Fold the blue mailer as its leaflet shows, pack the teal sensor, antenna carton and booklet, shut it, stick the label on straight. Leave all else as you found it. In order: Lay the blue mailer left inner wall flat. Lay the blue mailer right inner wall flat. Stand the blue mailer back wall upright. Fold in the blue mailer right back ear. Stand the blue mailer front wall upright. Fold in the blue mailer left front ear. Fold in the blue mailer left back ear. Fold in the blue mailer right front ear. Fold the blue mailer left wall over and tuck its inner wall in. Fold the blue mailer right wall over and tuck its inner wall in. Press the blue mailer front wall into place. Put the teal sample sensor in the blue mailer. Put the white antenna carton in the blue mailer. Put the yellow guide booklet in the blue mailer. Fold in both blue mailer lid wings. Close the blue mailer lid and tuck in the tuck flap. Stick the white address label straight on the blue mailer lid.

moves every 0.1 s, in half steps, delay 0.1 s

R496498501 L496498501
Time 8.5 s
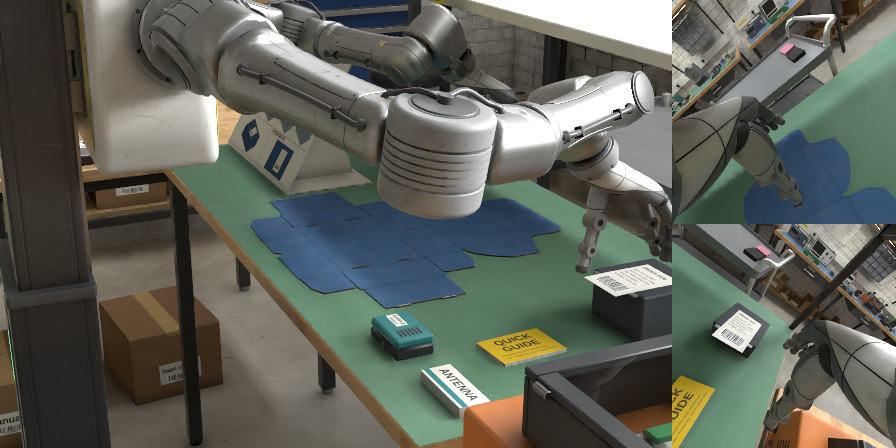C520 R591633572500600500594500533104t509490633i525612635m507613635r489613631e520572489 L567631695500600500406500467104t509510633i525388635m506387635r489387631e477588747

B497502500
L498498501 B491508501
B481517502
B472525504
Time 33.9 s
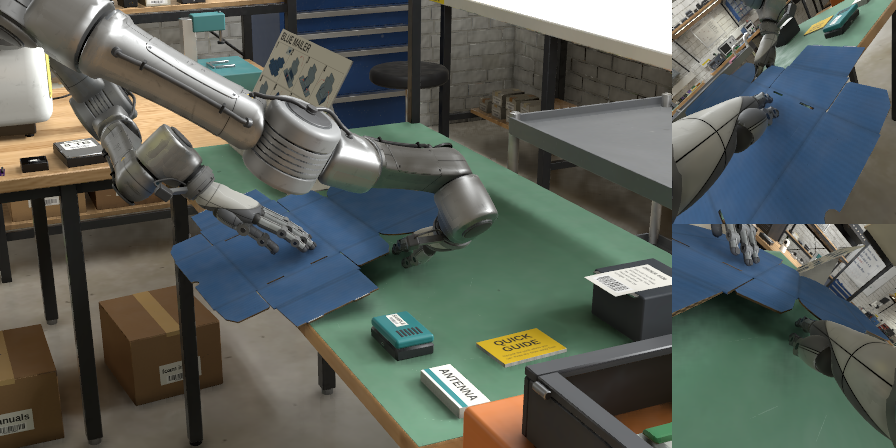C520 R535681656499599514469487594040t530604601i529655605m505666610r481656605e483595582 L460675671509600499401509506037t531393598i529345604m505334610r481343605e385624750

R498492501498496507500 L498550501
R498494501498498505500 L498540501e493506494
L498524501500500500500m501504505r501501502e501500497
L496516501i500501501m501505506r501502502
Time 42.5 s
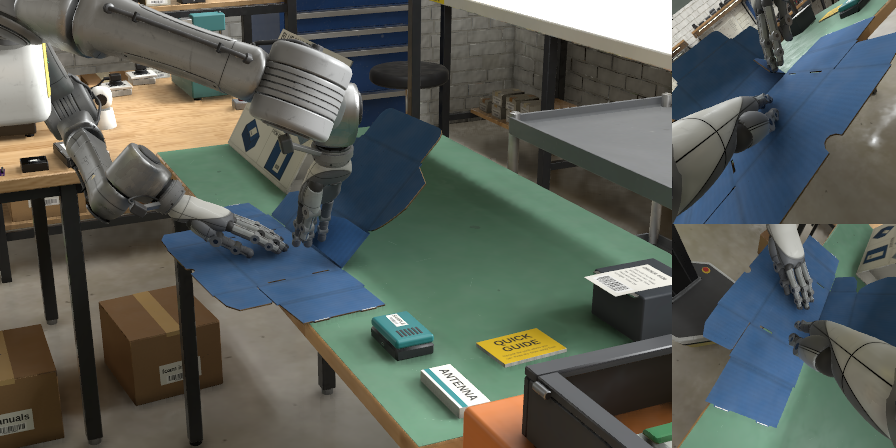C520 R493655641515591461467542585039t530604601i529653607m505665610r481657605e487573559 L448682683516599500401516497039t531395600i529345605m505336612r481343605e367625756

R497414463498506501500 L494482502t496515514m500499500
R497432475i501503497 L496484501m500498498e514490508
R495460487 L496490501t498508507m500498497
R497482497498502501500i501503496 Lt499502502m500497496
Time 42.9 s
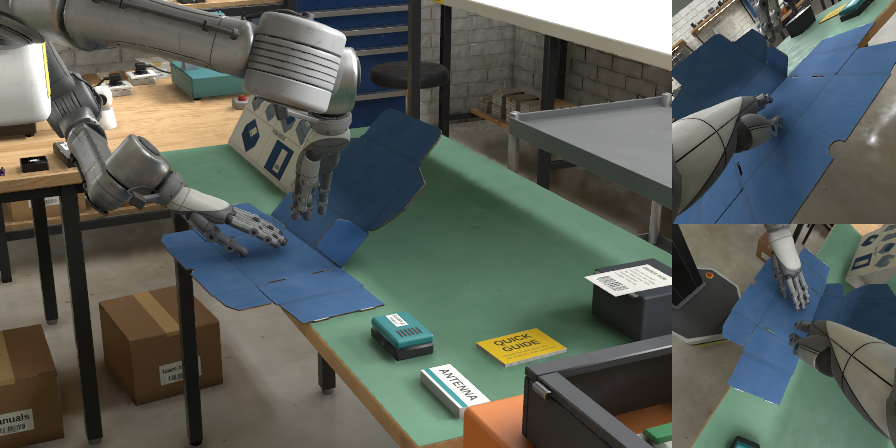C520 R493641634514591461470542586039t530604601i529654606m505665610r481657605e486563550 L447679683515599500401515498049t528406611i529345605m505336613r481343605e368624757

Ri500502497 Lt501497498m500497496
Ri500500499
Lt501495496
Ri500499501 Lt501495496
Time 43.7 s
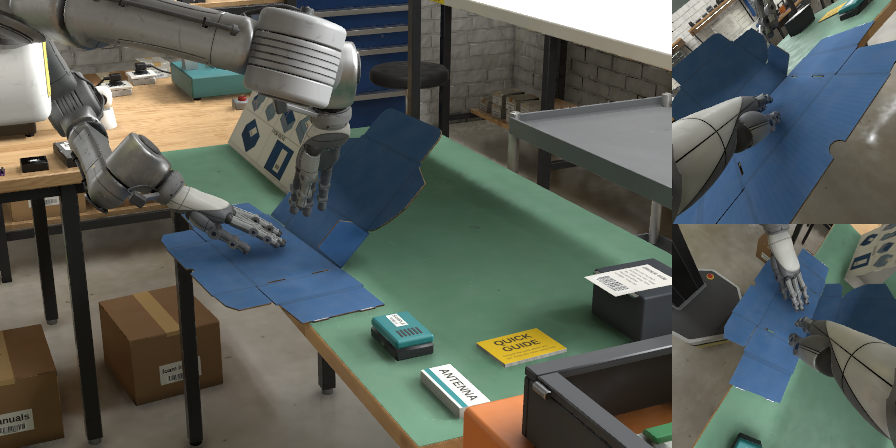C520 R493640634513591460470542586040t530604601i529655604m505665610r481657605e486561550 L447678683514599500401514498039t530397602i529345605m505338614r481343605e369624758

hold
hold
R498494501 L498496501
R498482501e501482502 L498484501e503484501
R497466499e501466502 L498466501e503466501
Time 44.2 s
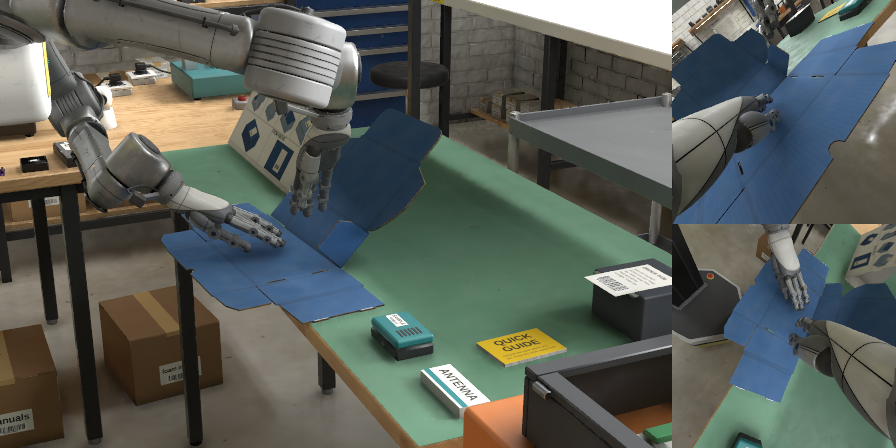C520 R493639634513591460470542586040t530604601i529655604m505665610r481657605e486560549 L447678683514599500401514498039t530396601i529345605m505338615r481343605e369623758

R497450499e501454502 L498450501e503454501
R496446500e501452502 L497446499e503454501
R496448501e501454502 L497448499e503454501
R498454501e501456502 L500454500e503454501
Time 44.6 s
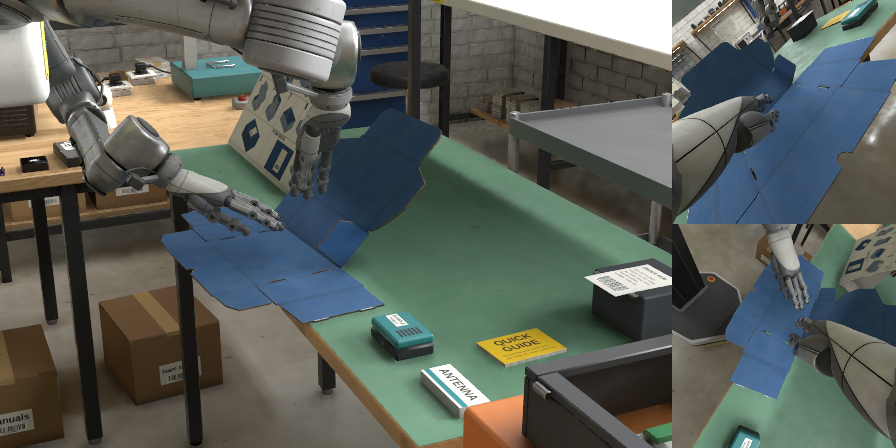C520 R493629634514591460470542586040t530604601i529655604m505665610r481657605e486550549 L447668683514599500401514498038t530396601i529345605m505338615r481343605e369614758

R498452501e501456502 L500454500e503454501
R498454501e501456502 L498456501e503456501
R496460501e501462504 L497460499e500458500
R496476501e500472504 L498474501e499464498
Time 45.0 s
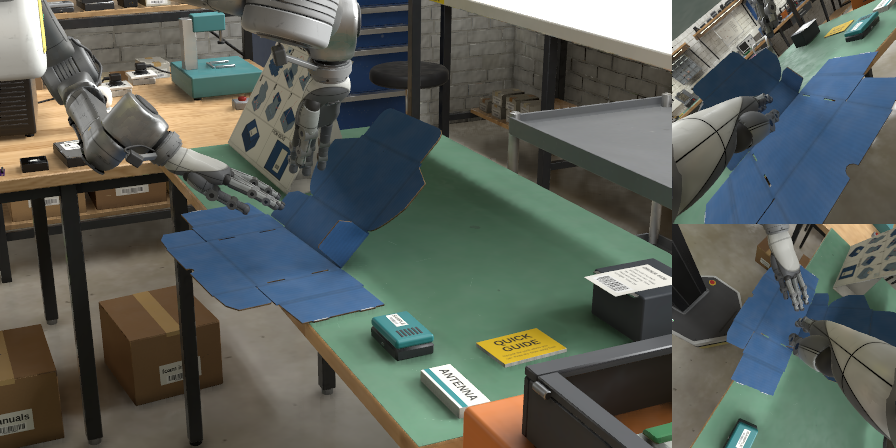C520 R493621634514591460470542586040t530604601i529655604m505665610r481657605e486543549 L447660683514599500401514498038t530396601i529345605m505338615r481343605e369607758

R497490499
hold
L497500499
hold
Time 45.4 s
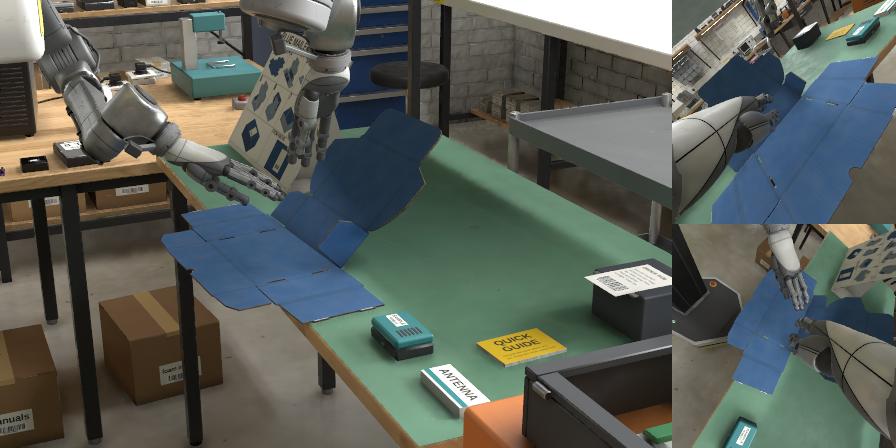C520 R493618634513591460470542585040t530604601i529655604m505665610r481657605e486539549 L447657683514599500401514498038t530396601i529345605m505338615r481343605e369602757

hold
Rt500499502i500499502
Rt495481518i499491511m500494507r501498502
R498498501t488446534i497478521m501479517r503489511
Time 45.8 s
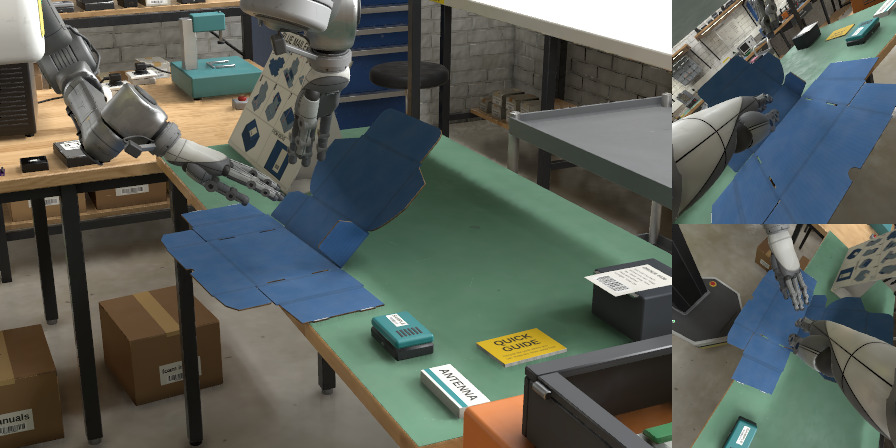C520 R493618634513591460470542586042t529601605i529653607m505664611r481656605e486539549 L447657683514599500401514498038t530396601i529345605m505338615r481343605e369603757

Rt482410532i497469524m501464522r505480517
Rt484409517i497471518m502457518r506469521
Ri498478511r505473514
Rt495466495i499488505m501483503r503479508
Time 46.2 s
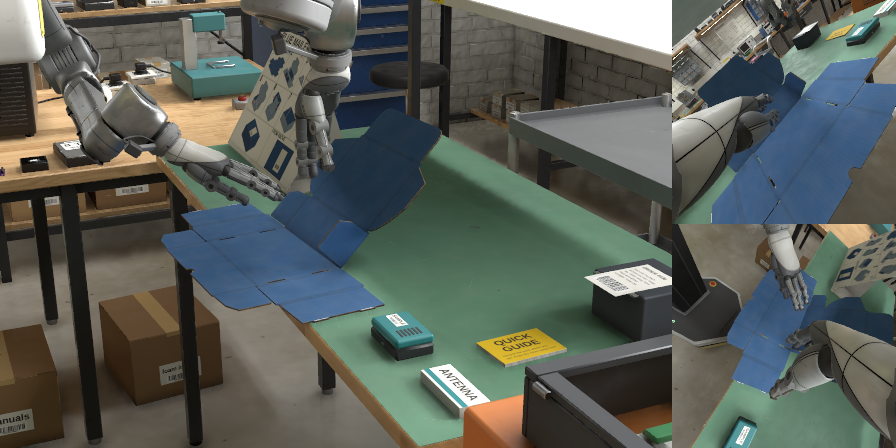C520 R493618634513591460470542585098t511505637i525618633m507619635r487626627e486539549 L447657683514599500401514498038t530396601i529345605m505338615r481343605e369603757

Rr501487504
Rt499493498
R492512524507498502500t500498500i500499501m500498500r500496501 L472500493499506498500
R483540575517496506500 L416506480499518498500e451496516
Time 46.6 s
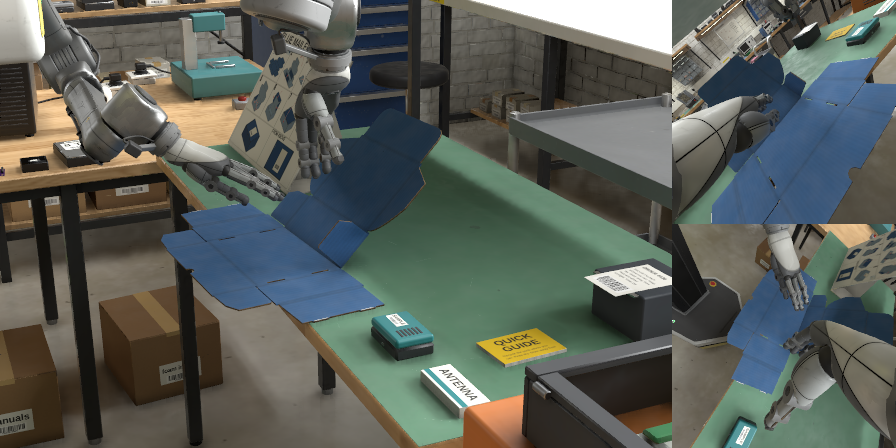C520 R493618634513591460470542586104t509491633i525612635m507613635r488613631e486539549 L447657683514599500401514498038t530396601i529345605m505338615r481343605e369603757

R474566614527494509500t500502501i500498501r500498500 L372514471499526496500e425492522
R471576622529494510500t500508502i500496501m500498500 L365522471498530494500e421488523
R473578610532494511500t500499500i500501500m500499500r500498500 L378530475499530496500e429484522
R477582594534494511500t500501500i500499500m500499500 L394536480499532496500e444482521
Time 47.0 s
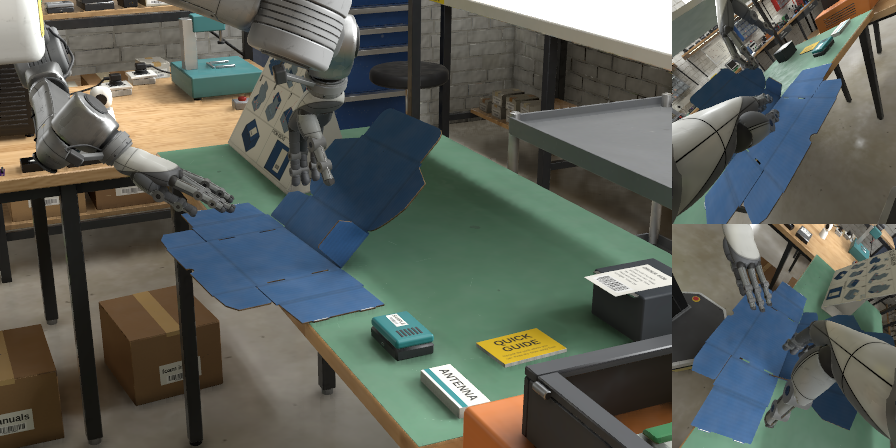C520 R487634659507598479463522591098t509495634i525609636m507611635r488611631e487557563 L420661676517598497403518519038t530396601i529345605m505338615r481343605e352601762

R481582575531494510500t500507501i500496501m500497500r500498500 L413542484499530496500e458480520
R482584560529494508500t500501500i500499500m500498500 L429550488497530497500
R483586551524496506500t500505501i500497501m500498500 L446560492497528497500
R481588541t499495499i500502499 L460574496496524495500
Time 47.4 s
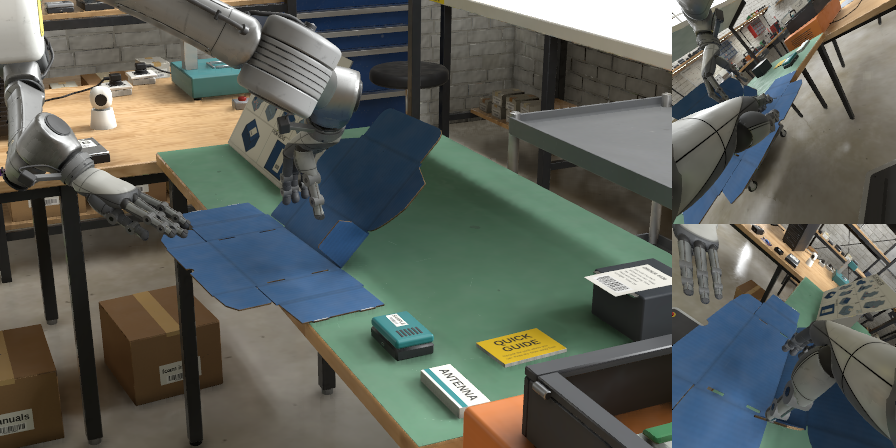C520 R484652673500600498459502591095t510497635i525607636m507609635r488609631e482572572 L406671673519598492410521538038t530396601i529345605m505338615r481343605e345598764

R484582532 L474582495495518493500e493512488
R485566518 L483582496496512495500e501518480
R490544508 L493564498497508497500
R496520501 L497532499
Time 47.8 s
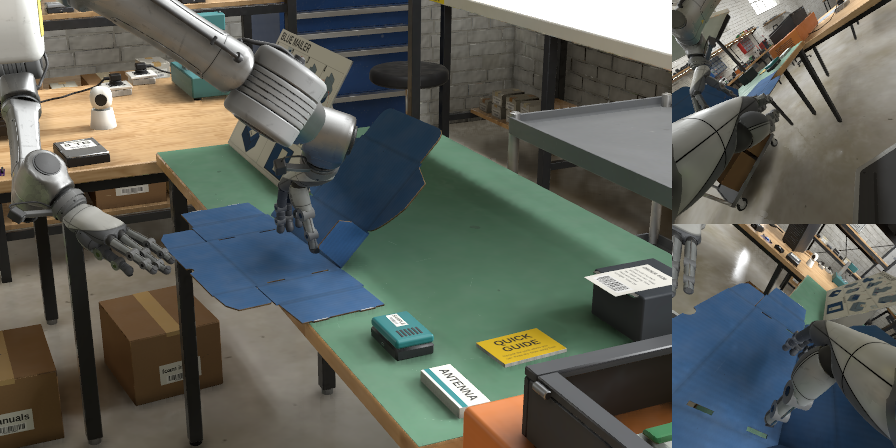C520 R481665678499600500459500591099t509493634i525608635m507609635r488609631e479579577 L402685673522597488415525546038t530396601i529345605m505338615r481343605e343600762

hold
L499500498
R497498499
R497504499 L502506499
R496518500 L505518502
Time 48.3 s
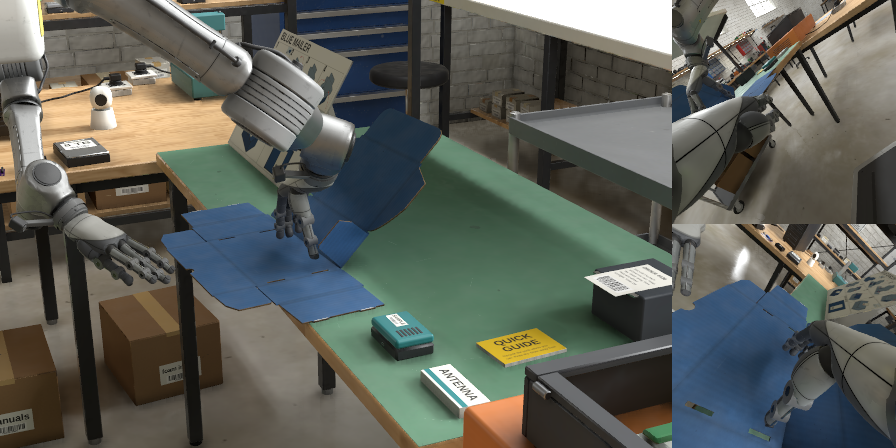C520 R481667678500600500459500591099t509493634i525609635m507609635r488609631e478581578 L402688672522597487415526546038t530396601i529345605m505338615r481343605e343601760

R494526500 L521524509
R496524501 L546516519
R498516501 L553504523e538496509
R499512498m499501500 L535500515
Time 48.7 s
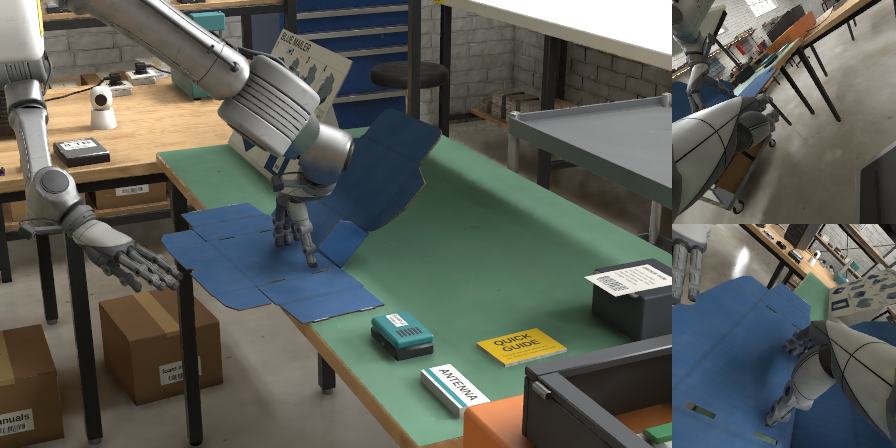C520 R480671679500600500459500591099t509493634i525609635m507608635r488609631e477583580 L407692674522597487415526547038t530396601i529345605m505338615r481343605e346602759

R499512496 L515496505
Rm499501501 L504490500
Rt500501500 L503476501
L501454502r498498498
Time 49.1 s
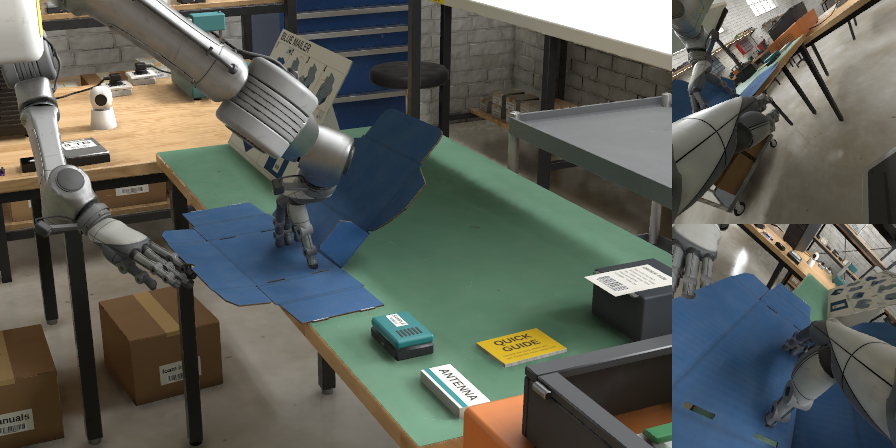C520 R481672679500600502459498591099t509493634i525609635m507608634r488609631e476583580 L411691676522597487415526547038t530396601i529345605m505338615r482345607e349601761

Rt500501499m499502502 L503438501501500502500e506474528
R498514494 L508434504502500506500e523470532
Rt500502500 L519436510505500509500r498497497e539468535
L527440515509500512500r498497497e553466534
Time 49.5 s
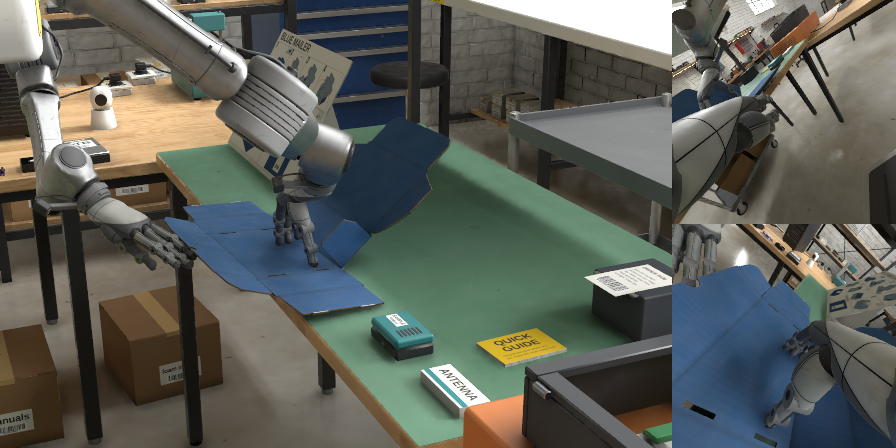C520 R481671679500600502459498591100t509492633i525609635m507608635r488609631e476583580 L412681677520597488415523547038t530396601i529345605m505338615r481346608e351597766

Rt500503501m499503502 L534444517510500515500r498497496e570460532
L539446519511500519500r498497496e588454529
Rt500504501 L545450524513498523500e603448525
Rm499503502 L550456524516498526500r495494492e611444518
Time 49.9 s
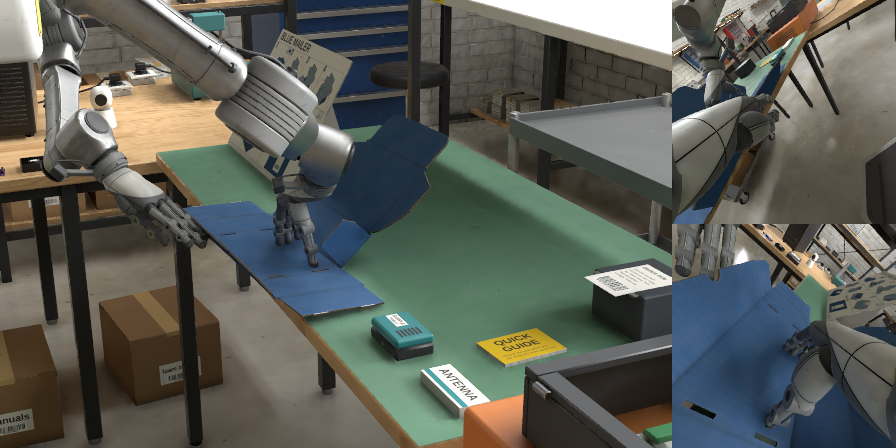C520 R481671679500600503459498591100t509493633i525609635m507608635r488609631e476583580 L418669681507600495413508549038t530396601i529345605m505338615r484348611e370586774

L551464523517500528500r494493491
L551472522518500530500r493493490
L546480521517498528500r493492489
Rt500502501m500502501 L541490519515498524500r493493489
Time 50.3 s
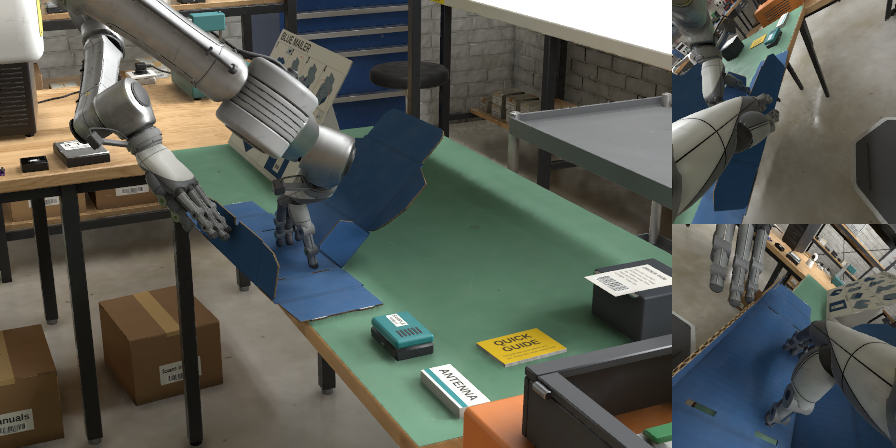C520 R481671679500600503459497591099t509494634i525609635m506609636r488609631e476583580 L426663686489599505414488549038t530396601i529345605m505338615r484347610e387578775

L538500516514498520500r493493489
L533508509511498517500r493494490
Rt500501500 L527510505509498514500r494495490
Rm501502500 L526508505507498514500r493494489e552476478
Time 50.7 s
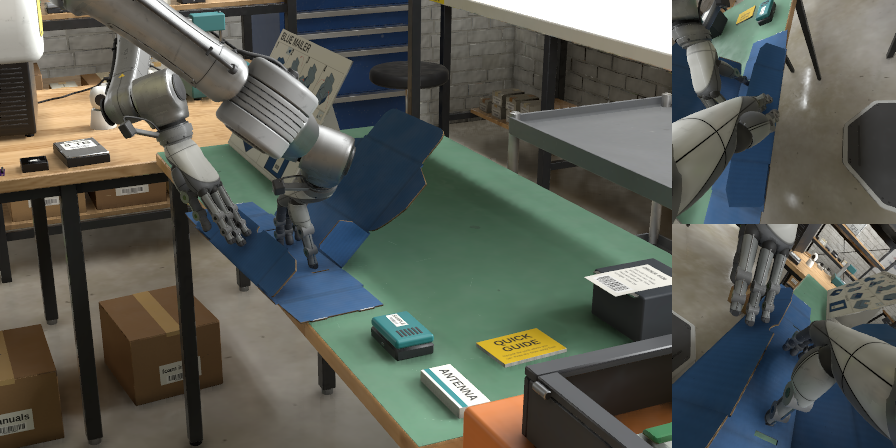C520 R481671679500600503459498591098t509495634i525609635m506609636r488609631e476583580 L432663689474596514417471547038t530396601i529345605m505338615r482344606e402570772

L515504507506496511500r492494489
Rm503502500 L499500503501496502500r490495489
Rt500501500 L477494496494496489500m500497496r490497493
Rt500500501m503501501 L457490488489496483500r490500497
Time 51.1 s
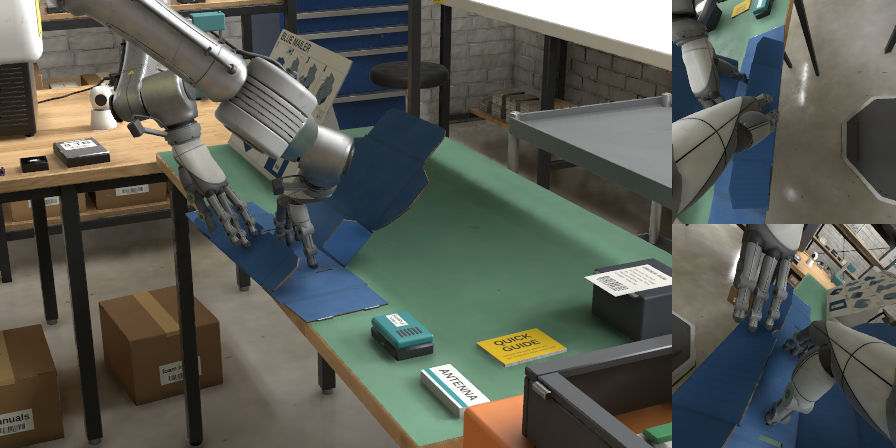C520 R481671679500600502460498592099t509494634i525609635m505610635r488609631e476583580 L433662689474595516417469547038t530396601i529345605m505338614r480337594e402569772

L441492479489496481500r495501502
Rm502500501 L432500472490498485500r497502504e429548505
Rt500499500 L431508475495500491500r498503505e449538500
Rt500499499m503500501 L435512486501504502500r499504506
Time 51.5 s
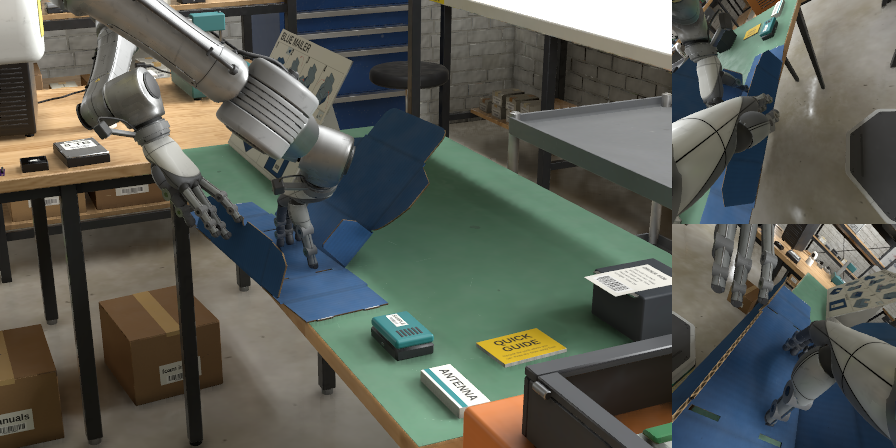C520 R481671679500600502460498592098t509495634i525609635m506610635r488609631e476584579 L422661684486599508414484549038t530396601i529345605m505338615r475336592e388578774

Rm503499501 L434514525505510509500r499505508
L431512584507520512500r499506510e464438552
Rt500499499 L435508612507522512500r504502505
L454504594504514509500r505502504
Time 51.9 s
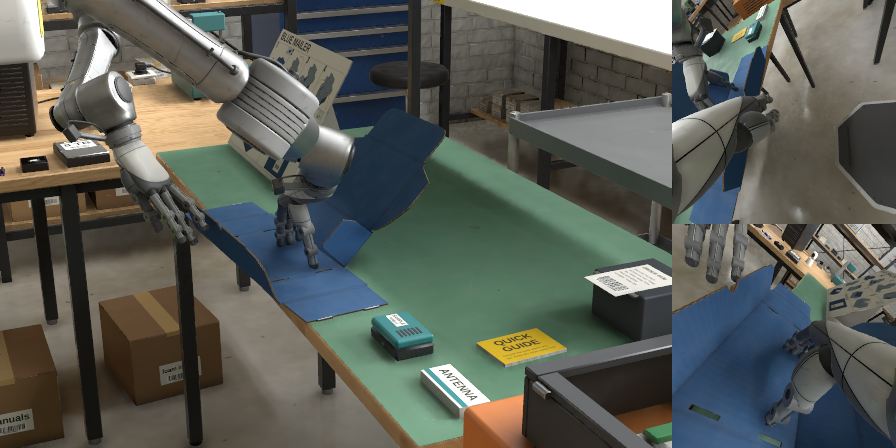C520 R481671679500600502460498592099t509494634i525609635m506610635r488609631e476584580 L410663690483598512419479555038t530396601i529345605m505338615r475340599e383574778

L475504554502506506500r504503505
Rm502499502 L491502522
Rt500500501
hold
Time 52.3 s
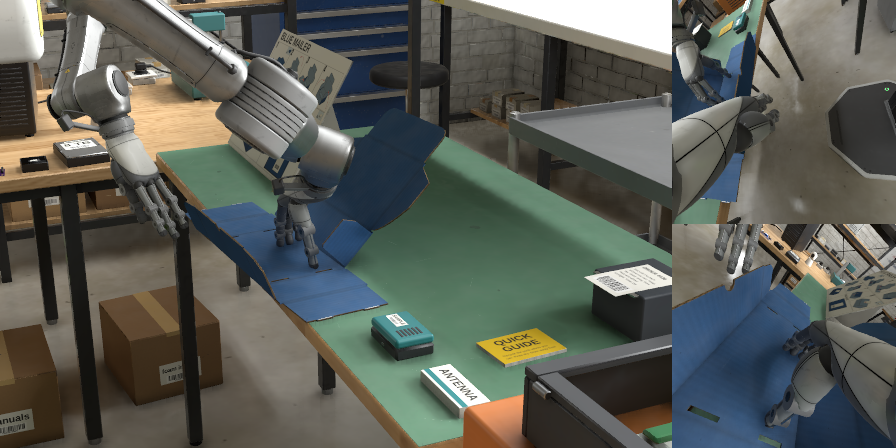C520 R481671679500600503460498592100t509493633i525609635m507609635r488609631e476584579 L403664704480597516424475560038t530396601i529345605m505338615r480343605e376564785

Rt500500501
hold
hold
Ri500499500 L501500497
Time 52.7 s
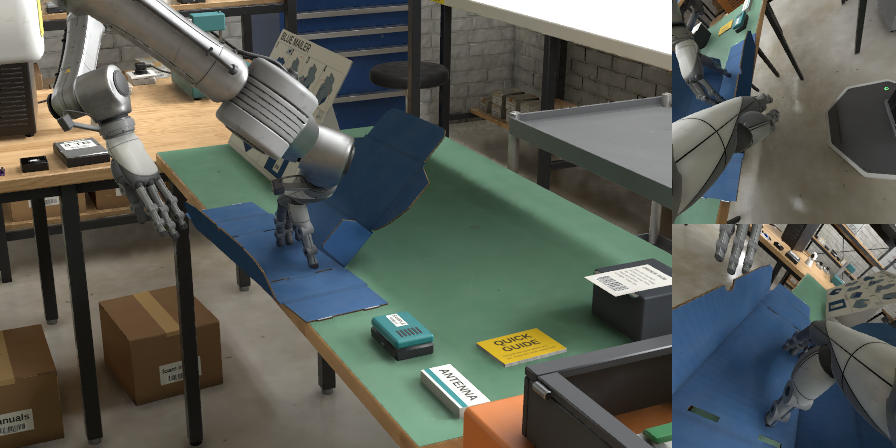C520 R481671679500600503460498592099t509493634i525609635m506609635r488609631e476584579 L403664704480597516424474560038t530396601i529345605m505338615r480344605e376564785

Rt500504501i500497501m500498500
Rt500510502i500494501m500497500
Rt500512502i500493501m500496500
Rt500512502i500495501
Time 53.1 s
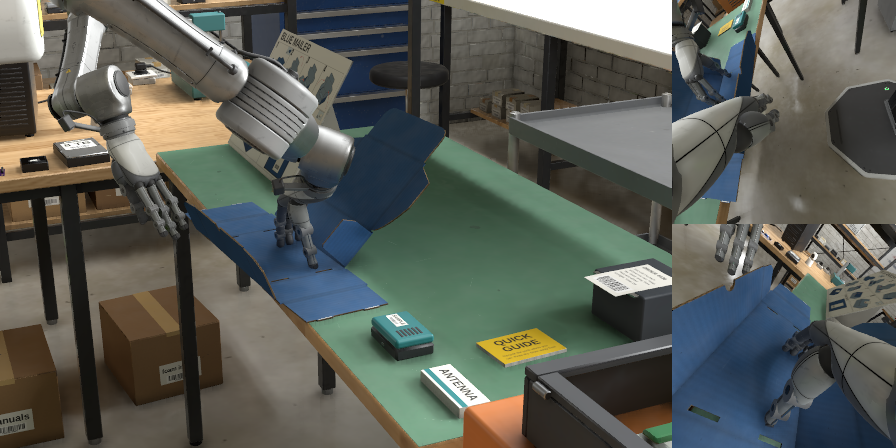C520 R481672679500600502460498591096t509495634i525605636m506610635r488609631e476583580 L404664704480597516424474560038t530396601i529345605m505338615r480344605e377565785

Rt500509501i500498500 L500498504501504502500
Rt500505501i500500501m501497501 L498500552510518509500
Rt500503500i500501500 L501502604519534516500
Rt500502500i500502500m501498501 L512496613520536518500e542410516
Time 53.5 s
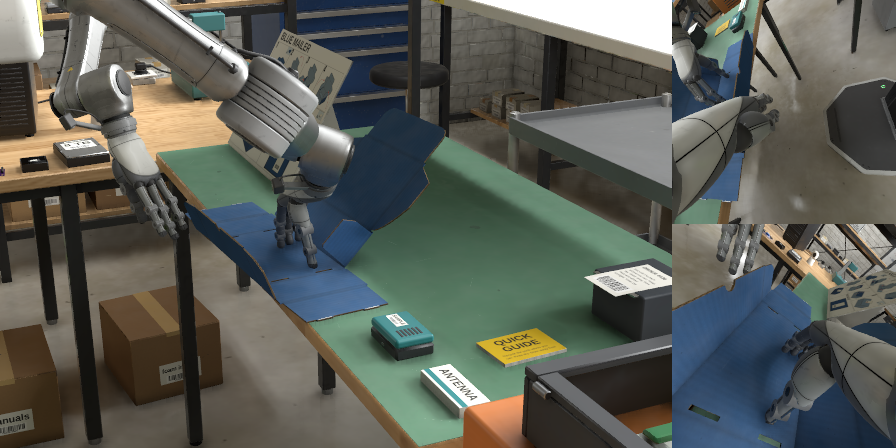C520 R481671679500600501459499591095t510496635i524604636m506610635r488609631e476583580 L403664708478596519428471563038t530396601i529345605m505338615r481344605e379561786

Rt500502500 L528486586514530514500e533430509
Rt500501500 L541482557507524508500e529446504
L550480541503518503500e526458501
Rt499500500i500502499 L553484527e528470496
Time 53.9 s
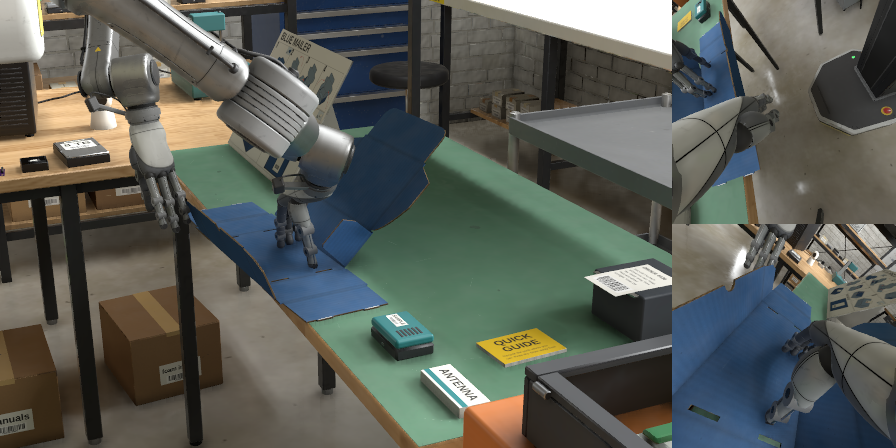C520 R481671679500600502459499591096t510496634i524605636m506609635r488609631e476583580 L409662728476591534449459575038t530396601i529345605m505338615r481344605e386544789

Rm501499501 L552488515e533478492
L553492504e542484486
L552494496500500500500e545488483
Ri500501500 L552494489r498499499e546492481
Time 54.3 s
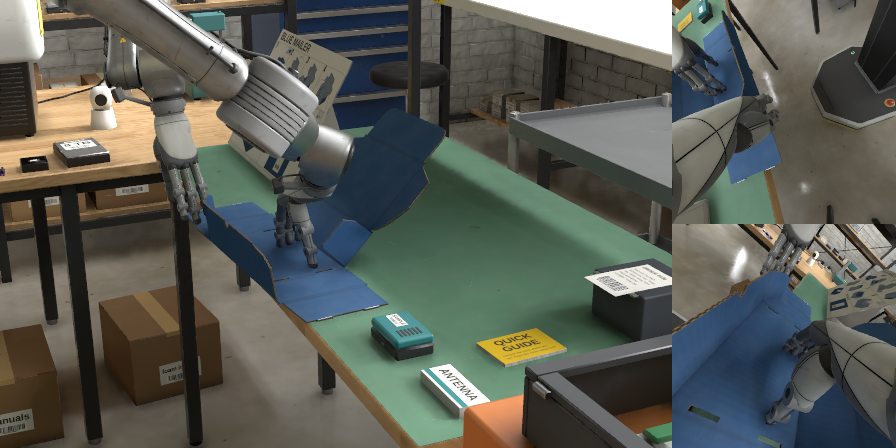C520 R481671679500600502459499591097t509495634i525607636m506609634r488609631e476583580 L420660731477591535451458576038t530396601i529345605m505338615r482344606e394540787

L551496487
Rt500499500 L548498486r498499498
L549500484r498499498
L548504480m500497496
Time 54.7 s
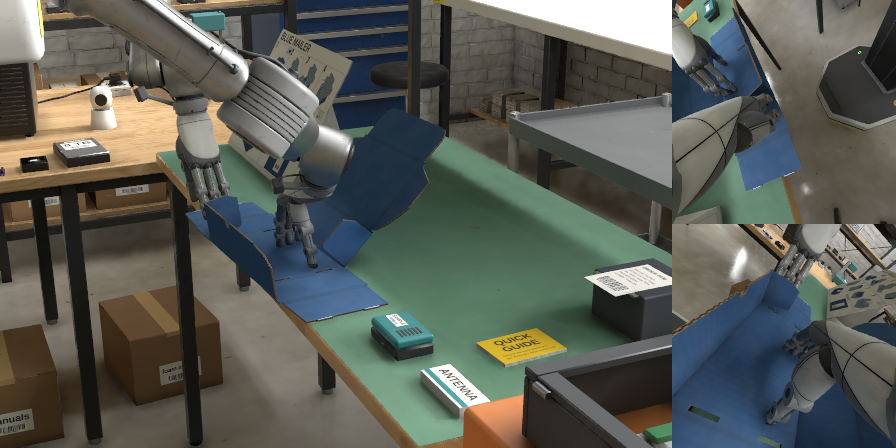C520 R481671679500600502459499591097t509495634i525608636m506609634r488609631e476583580 L429659729477591535451458576038t530396601i529345605m505338615r481344606e400539784

L547508476m499496495r501500500
L543510471i500499498m500496495
L535510468i500498498
L517510460i500498497
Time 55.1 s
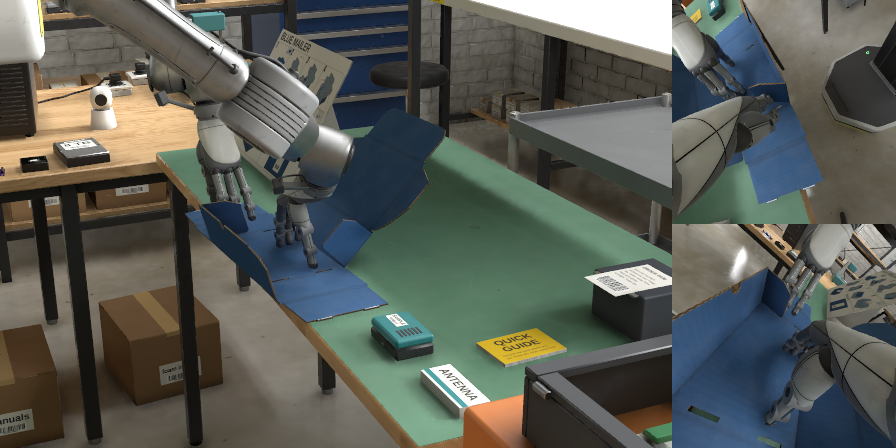C520 R481671679500600502459498591098t509495634i525608636m506609634r488609631e476583580 L439661725476591535451458576037t530396601i528347607m505338615r481344605e409540779

L498512454i501497496
L484512457
L482512468
L489506483i501499499
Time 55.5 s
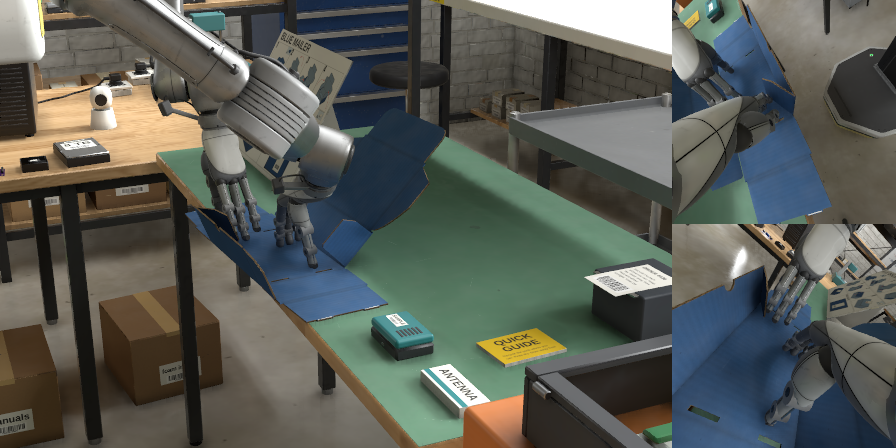C520 R481671679500600502459499591098t509495634i525608636m506609634r488609631e476583580 L440664716477591535450458576038t530396601i528345603m505338615r481344605e412547775

L497500499
L510482526i501500500
L518464549
L517434551i501501501
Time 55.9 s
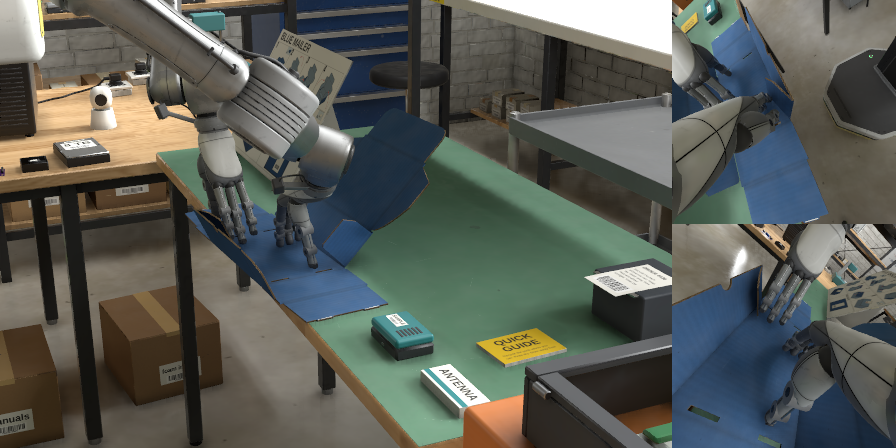C520 R481671679500600502459498591098t509495634i525608636m506609634r488609631e476583580 L440663717477591535450458576039t530396601i529344603m505338615r481344605e411546775

L511408541e501394515
L505412537i500500501e496404512
L502434546i499500501e475432520
L492470588501502502500e446464533
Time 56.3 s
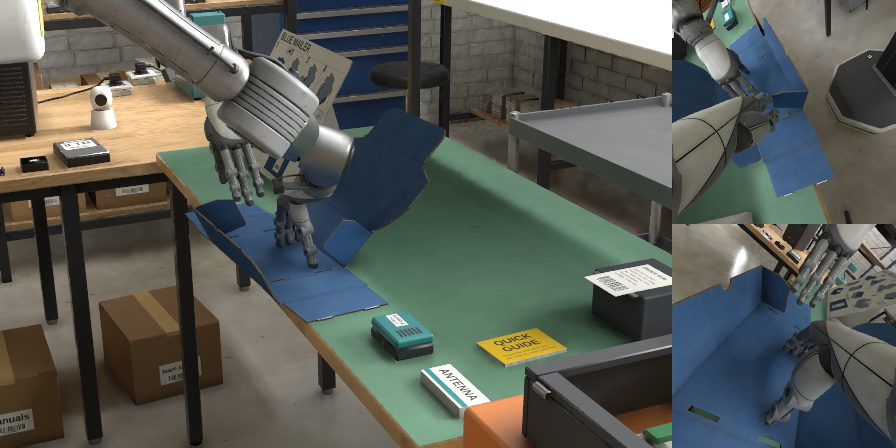C520 R481671679500600502459498591098t509495634i525608636m506609634r488609631e476583580 L442646727478591535450459576039t530396601i530344604m505338615r481344605e407525781

L486496629501504502500e430482537
L491516636501504502500e448492526
Rt500500499 L510526618503504501500e478504510
L554542589e532522484
